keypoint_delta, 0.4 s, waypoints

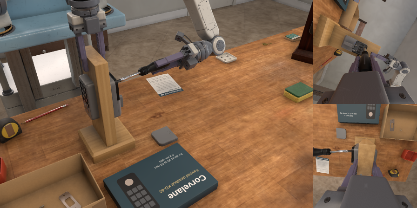R -165 365 664, 1 100 -1, -86 0 -52, 35. L -1 429 759, -79 -1 -61, 32 -86 -40, 29. Camera 649, 0 60 80, 100 1 0

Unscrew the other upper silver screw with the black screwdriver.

R501507502489500497506500507 L493503505513545485496450505
